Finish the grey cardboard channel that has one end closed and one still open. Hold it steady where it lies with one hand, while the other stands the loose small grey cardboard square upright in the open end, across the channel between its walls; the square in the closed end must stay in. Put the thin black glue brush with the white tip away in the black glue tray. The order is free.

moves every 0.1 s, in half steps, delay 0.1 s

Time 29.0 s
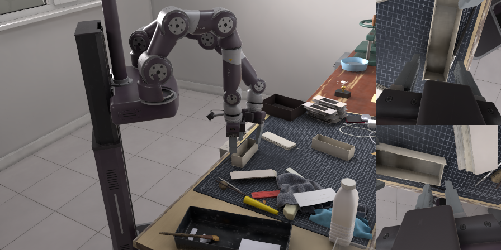C527 R529696579500600501493501400026e520569576 L547698603482594471414499551065e513595632

R478500518500430500500 L509428562500500500500
R480500516500430500500 L505438570
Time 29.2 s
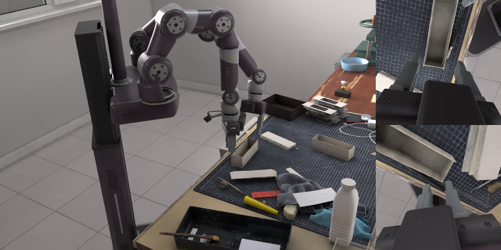C527 R527696581500600500521500402026e518569578 L549690608482594470414500551065e512588636

R480500516500432500500 L502452560
R480498516500436500500 L500468541
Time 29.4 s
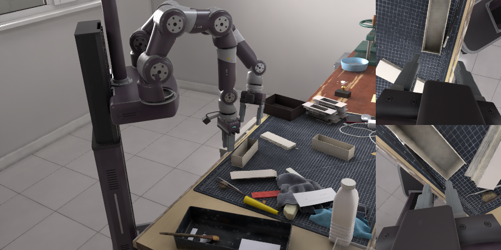C527 R525696583500600500546500411026e516570580 L549684616482594470414500551065e512582640

R484498513500448500500 L499484521
R488500507500462500500
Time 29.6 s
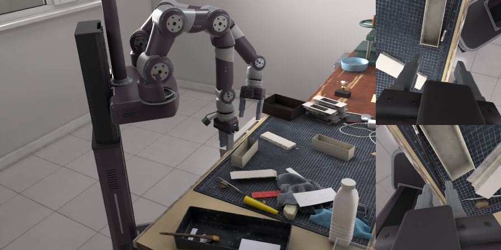C527 R523696585500600500566500425026e515570582 L549681619482594470414500551065e511579643

R493500503500480500500
Re489500496 L499498498
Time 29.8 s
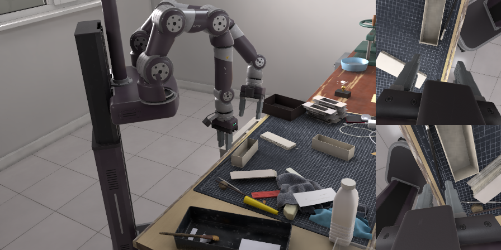C527 R522696586500600500574500433026e514570583 L550681620482594470414500551065e511579644

hold
hold
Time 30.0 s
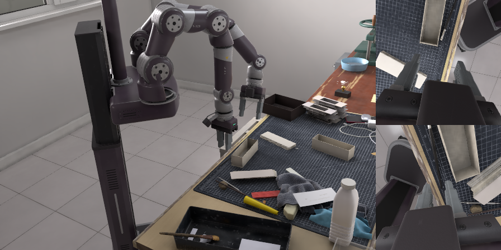C527 R522696586500600500575500434026e514570583 L550681620482594470414499551065e511579644

R500520500500502500495
R501546502
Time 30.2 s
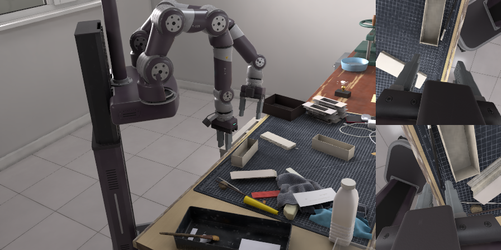C527 R522697586500600500575500434025e514570583 L550681620482594470414499551065e511579644

R501558502500500500494
R500558500
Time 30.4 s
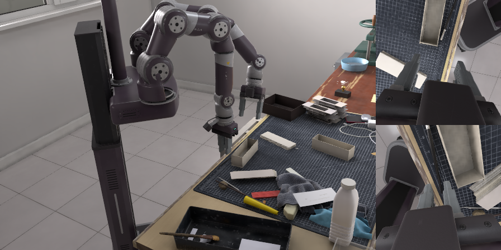C527 R522703586500600500574500433015e515575583 L550681620482594471414499551065e511579644

R497548500
R497534500
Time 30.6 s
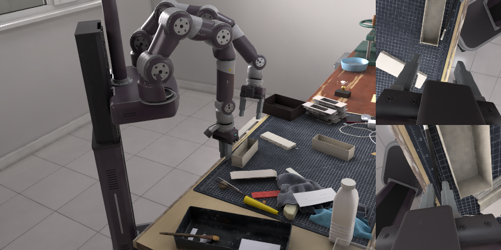C527 R522710586499600500575500433015e517581584 L550681620482594471414499551065e511579644

R498516501
hold
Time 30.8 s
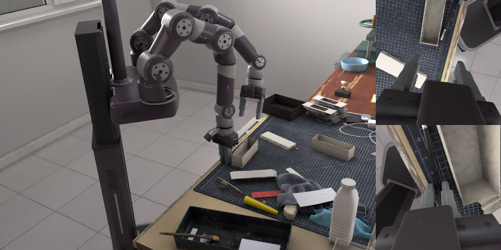C527 R522713586499600500575500433015e518586584 L550681620482594471414500551065e511579644

hold
R499498498502500499495
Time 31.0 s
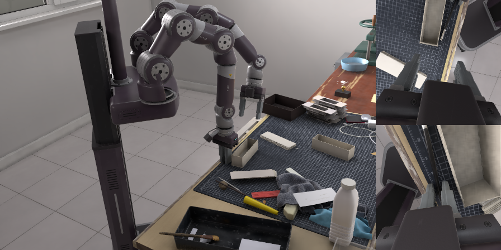C527 R522713586500600500575500433015e518586585 L550681620482594471414499551065e511579644

Re470504485
Re469504487
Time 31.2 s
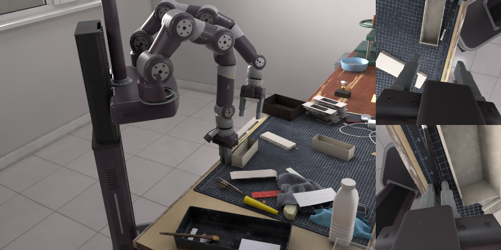C527 R522713586500600501575500434010e518586584 L550681620482594470414499551065e511579644

R498498501499500498497
Re467504488
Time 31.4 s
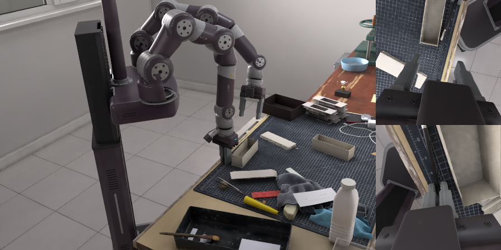C527 R522713586500600500575500433005e518586584 L550681620482594471414499551065e511579644

R498500501500500500497
hold
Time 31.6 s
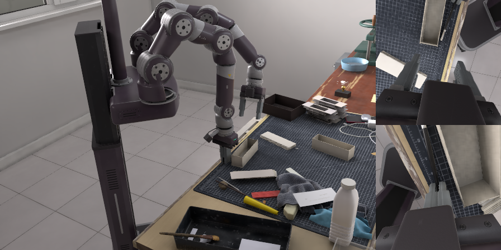C527 R522713586501600500575500434005e517586584 L550681620482594470414499551065e511579644

hold
hold
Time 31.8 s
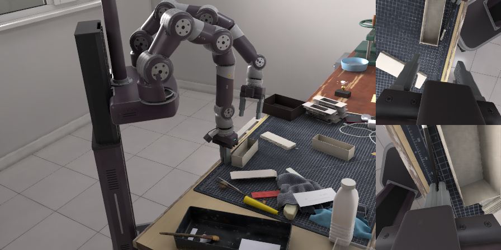C527 R522713586500600500575500433004e517586584 L550681620482594470414499551065e511579644

hold
R499472498500500500504
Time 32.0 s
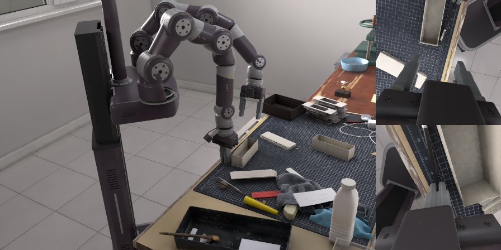C527 R522713586500600500575500433004e517586584 L550681620482594470414499551065e511579644

R499444498
R497422493500502500500
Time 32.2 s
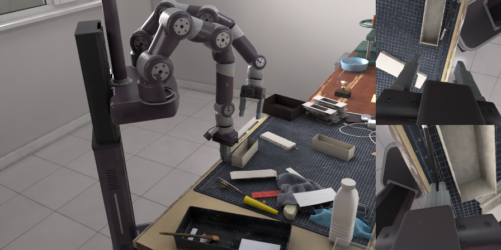C527 R523709586501600500575500434004e516584584 L550681620482594470414499551065e511579644

R495410481498506501500
R494414458498512501500
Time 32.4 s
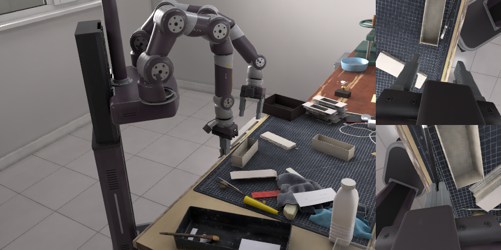C527 R522700585501600500574500433004e514576582 L550681620482594470414499551065e511579644

R494426435498518501500
R495446417498524501500
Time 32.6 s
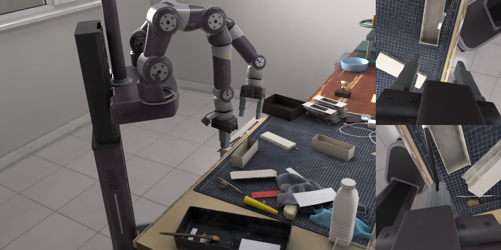C527 R522691579501600500570499429004e511567578 L549681620482594470414499551065e511579644

R494464407500528503500
R493482403501532502500
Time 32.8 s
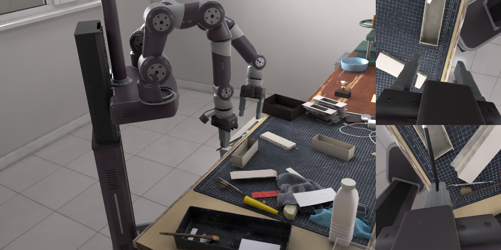C527 R521686570501600500563500422004e510561570 L550681620482594470414499551065e511579644

R494494400500534500500
R494498400500534500500
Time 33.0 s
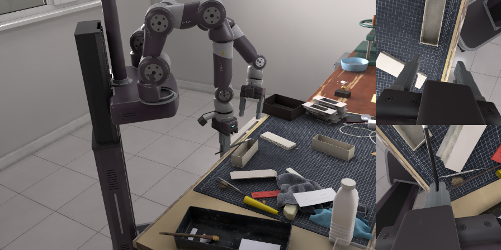C527 R520685559500600500553500415004e511558561 L550681619482594470414499551065e511579644

R494498400500534500500
R495500399500534500500e476506419
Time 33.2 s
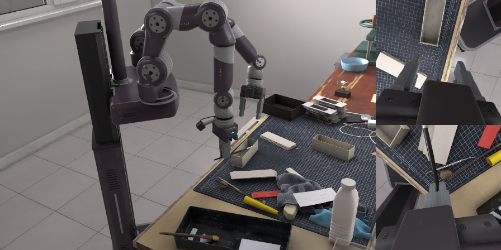C527 R519685547500600500542500409004e512558552 L550681619482594470414499551065e511579644

R497498397500534500500e470506421
R494498397500534500500e468504426
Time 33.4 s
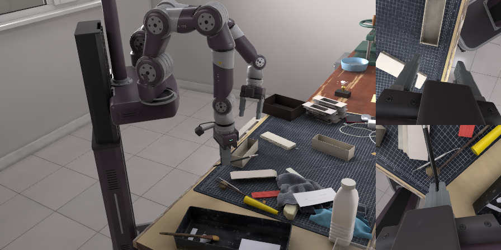C527 R519686536500600500530500405004e510559542 L550681619482594471414499551065e511579644

R494498397500534500500e472506430
R492500398500534500500e476510435
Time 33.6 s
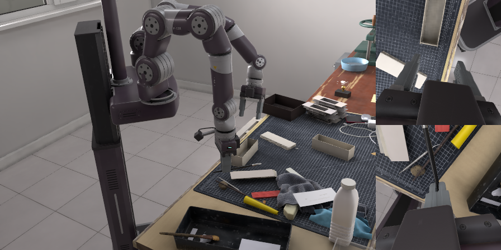C527 R518686525500600501517501402004e507560534 L550681619482594471414499551065e511579644

R491500397498534501500e475514440 Le500500500
R493500395497534500500
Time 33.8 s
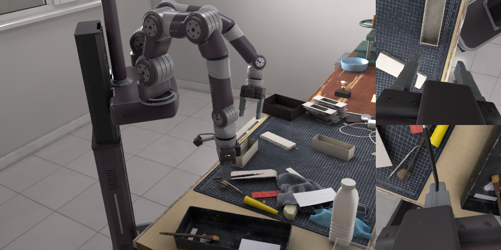C527 R518686514500600501505501400004e504561527 L550681619482594471414499551065e511579644

R491500397497534500500
R491500399498534501500 L497498503
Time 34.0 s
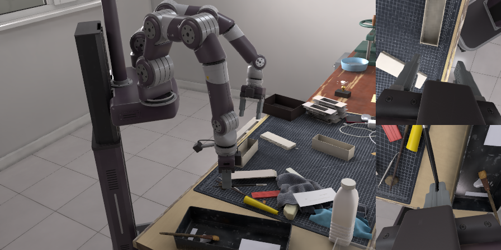C527 R517686502500600501492501400004e501562521 L550681619482594471414500551065e511579644

R490500402498532501500
R493500421497526500500
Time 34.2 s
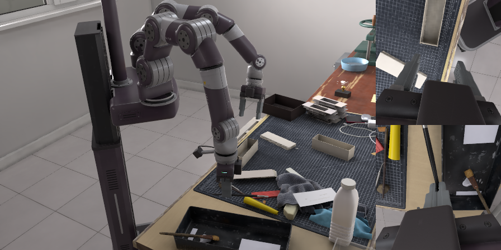C527 R516686491500600501479501402004e499565515 L550681619482594471414499551065e511579644

R495500443497520500500
R496498470
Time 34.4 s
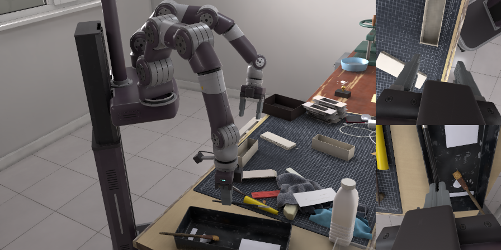C527 R515687483500600501471501404004e497567510 L550681619482594471414499551065e511579644

hold
hold
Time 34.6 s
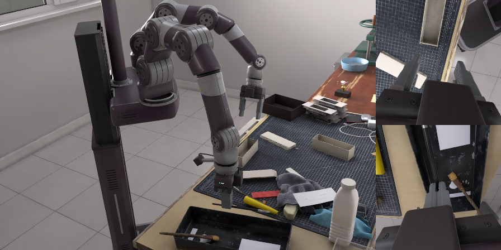C527 R515687481500600500468501405004e497568509 L550681619482594471414499551065e511579644

hold
hold
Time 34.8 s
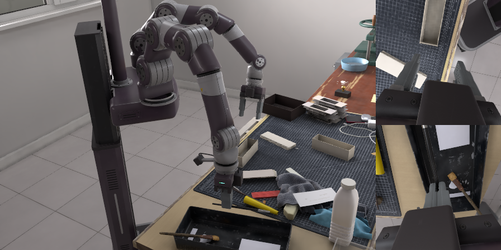C527 R515686481500600500468500405004e497568509 L550681620482594471414499551065e511579644

hold
R498522501500502500500
R501548502
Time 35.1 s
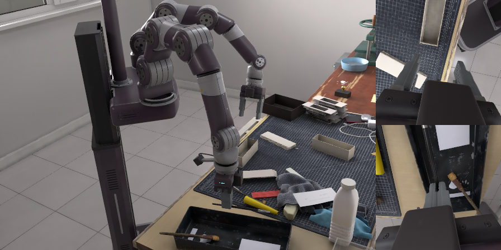C527 R515687481500600500468500405004e497568509 L550681619482594471414499551065e511579644

R501568502500502500500
R500578500
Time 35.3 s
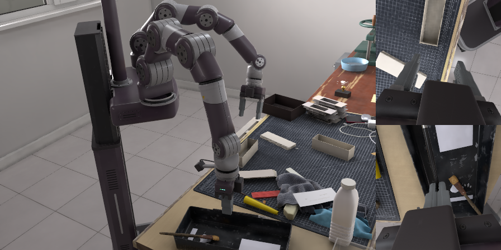C527 R515694481500600501467501405004e498572507 L550681620482594471414499551065e511579644

R498576501499502498500
R497566503
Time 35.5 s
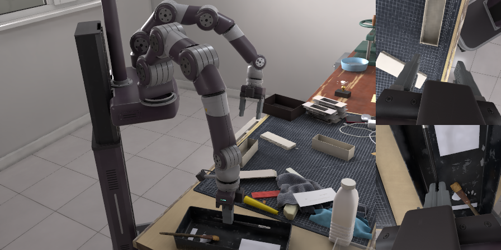C527 R516703481500600501467501406004e500580505 L550681619482594471414499551065e511579644

R497546503
R498528501
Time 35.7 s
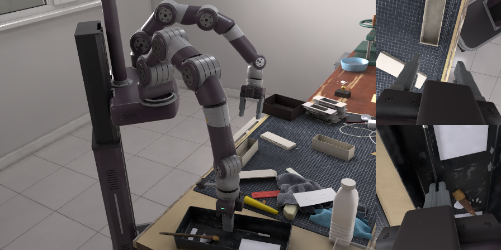C527 R515710481500600501466501406004e501587503 L550681619482594471414499551065e511579644

R498512501
hold
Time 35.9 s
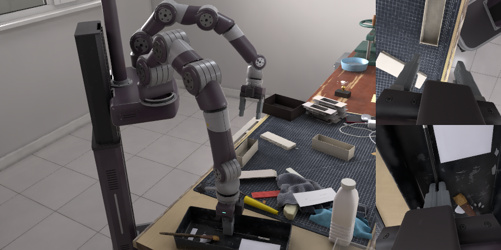C527 R515713481500600500466501406004e501590503 L550681620482594471414499551065e511579644

hold
hold
hold
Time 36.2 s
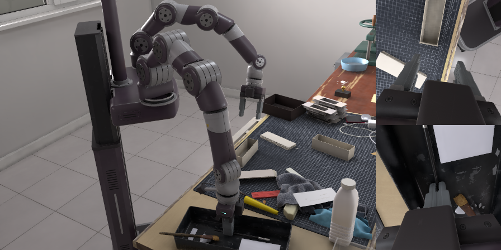C527 R515713481500600500466500406004e501591503 L550681620482594471414499551065e511579644

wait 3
R498496501500500500510
hold
hold
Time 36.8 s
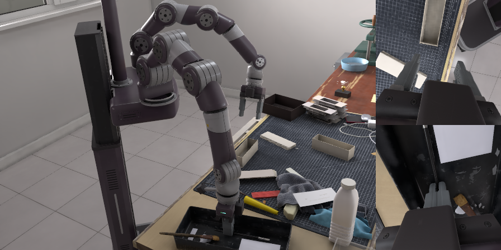C527 R515713481500600500466500406008e501590503 L550681620482594471414499551065e511579644

R497498503
R497484503
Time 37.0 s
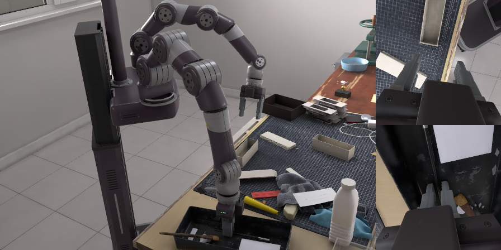C527 R516713481500600500466500406014e501590503 L550681620482594471414499551065e511579644

R498458501
R498432501
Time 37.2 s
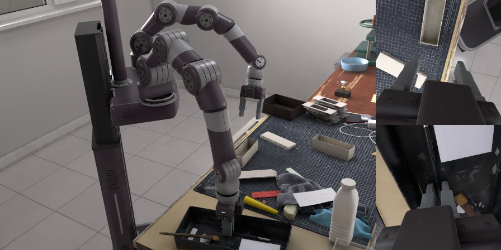C527 R515711481500600500466500406014e501589503 L550681619482594471414499551065e511579644

R497410503
R498398501
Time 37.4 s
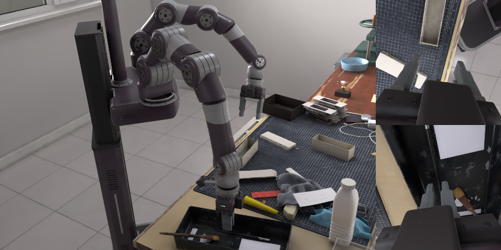C527 R515704481500600500466500406014e500583504 L550681619482594471414499551065e511579644

R498396501
R498410501501500502536
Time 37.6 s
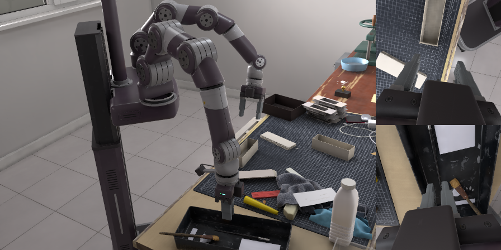C527 R515693481500600500466500406014e498573507 L550681620482594471414499551065e511579644

R498430501
R498456501
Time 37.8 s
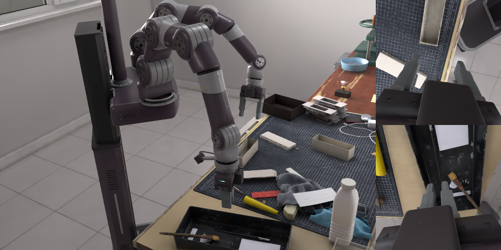C527 R515683481500600500466500406022e496565510 L550681620482594471414499551065e511579644

R497480500500500500500
hold
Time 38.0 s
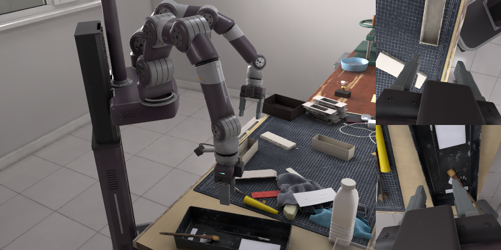C527 R516678481500600500466500406050e495561512 L550681620482594471414499551065e511579644

hold
hold
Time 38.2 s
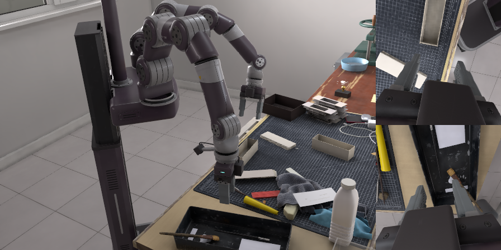C527 R515678481500600500466500406050e495561512 L550681619482594471414499551065e511579644

hold
hold
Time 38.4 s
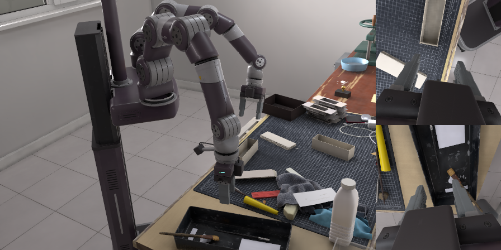C527 R515678481500600500466500406050e495561512 L550681619482594471414499551065e511579644

hold
hold
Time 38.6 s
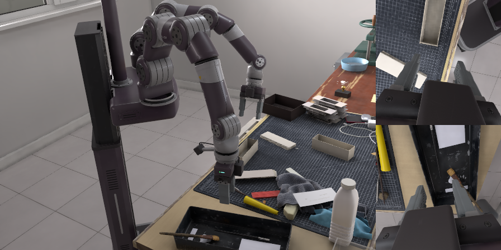C527 R515678481500600500466500406050e495561512 L550681620482594471414499551065e511579644

hold
hold
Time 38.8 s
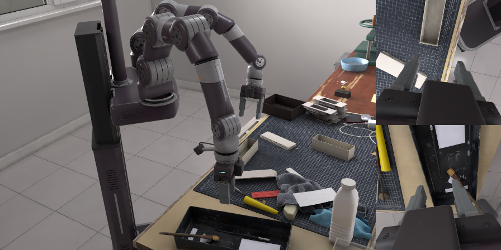C527 R515678481500600500466500406050e495561512 L550681620482594471414499551065e511579644

done
